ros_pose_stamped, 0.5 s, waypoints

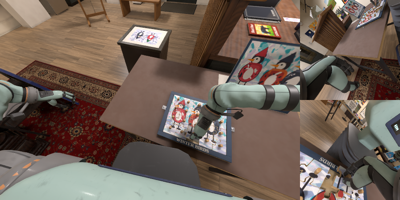R 263 -164 72, 0 1 -100, -88 48 0, 4, tips 13 30 104, 20 44 105, 6 48 105. L 292 445 112, 0 0 -100, -77 64 0, 27, tips 13 -20 104, 20 -59 105, 5 -59 106. Camera 141 -6 530, 48 13 -87, 18 -98 -4
right_pose: {position: {x: 0.2627, y: -0.1636, z: 0.0717}, orientation: {x: -0.509, y: 0.861, z: 0.004, w: 0.004}}
right_gripper: {position: 0.0038}
right_thumb: {thumb_x: 0.0130, thumb_y: 0.0298, thumb_z: 0.1036}
right_index: {index_x: 0.0203, index_y: 0.0441, index_z: 0.1052}
right_middle: {middle_x: 0.0058, middle_y: 0.0483, middle_z: 0.1048}
left_pose: {position: {x: 0.2916, y: 0.4454, z: 0.1118}, orientation: {x: -0.422, y: 0.906, z: 0.000, w: 0.000}}
left_gripper: {position: 0.0268}
left_thumb: {thumb_x: 0.0131, thumb_y: -0.0197, thumb_z: 0.1044}
left_index: {index_x: 0.0196, index_y: -0.0590, index_z: 0.1049}
left_middle: {middle_x: 0.0055, middle_y: -0.0591, middle_z: 0.1055}

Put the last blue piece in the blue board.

right_pose: {position: {x: 0.2612, y: -0.1763, z: 0.0475}, orientation: {x: -0.526, y: 0.850, z: 0.001, w: -0.001}}
right_gripper: {position: 0.0000}
right_thumb: {thumb_x: 0.0137, thumb_y: 0.0373, thumb_z: 0.1012}
right_index: {index_x: 0.0193, index_y: 0.0412, index_z: 0.1035}
right_middle: {middle_x: 0.0048, middle_y: 0.0433, middle_z: 0.1028}
left_pose: {position: {x: 0.2919, y: 0.4458, z: 0.1117}, orientation: {x: -0.423, y: 0.906, z: 0.001, w: 0.000}}
left_gripper: {position: 0.0272}
left_thumb: {thumb_x: 0.0131, thumb_y: -0.0198, thumb_z: 0.1044}
